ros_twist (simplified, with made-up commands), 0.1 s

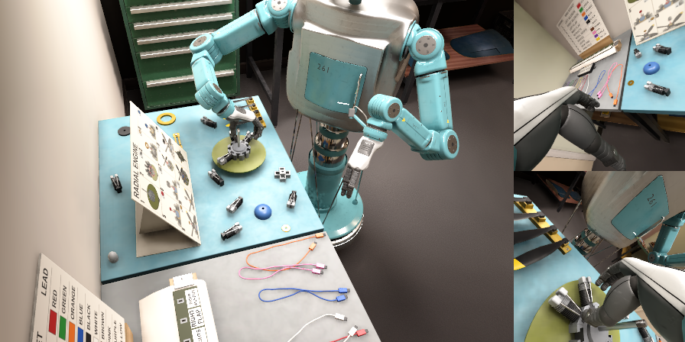R 378 -206 71, 3 10 -99, -71 70 5, 50, tips 15 15 124, 21 80 125, 4 80 125. L 453 196 138, 0 0 -100, -100 0 0, 96, tips 15 11 124, 21 -104 125, 4 -104 125. Base. Camera 1258 310 962, -61 -33 -72, -48 87 2

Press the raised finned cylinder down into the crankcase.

right_twist: {linear: {x: 0.031, y: -0.079, z: 0.078}, angular: {x: -0.03, y: 0.00, z: -0.20}}
right_gripper: {position: 0.051}
right_thumb: {thumb_x: 0.000, thumb_y: 0.000, thumb_z: 0.000}
right_index: {index_x: 0.000, index_y: 0.000, index_z: 0.000}
right_middle: {middle_x: 0.000, middle_y: 0.000, middle_z: 0.000}
left_twist: {linear: {x: 0.011, y: -0.037, z: 0.062}, angular: {x: 0.00, y: 0.00, z: -0.04}}
left_gripper: {position: 0.078}
left_thumb: {thumb_x: 0.001, thumb_y: -0.036, thumb_z: 0.000}
left_index: {index_x: 0.000, index_y: 0.040, index_z: 0.001}
left_middle: {middle_x: 0.000, middle_y: 0.033, middle_z: 0.000}
cmd_vel: {linear: {x: 0.000, y: 0.000}, angular: {z: 0.00}}
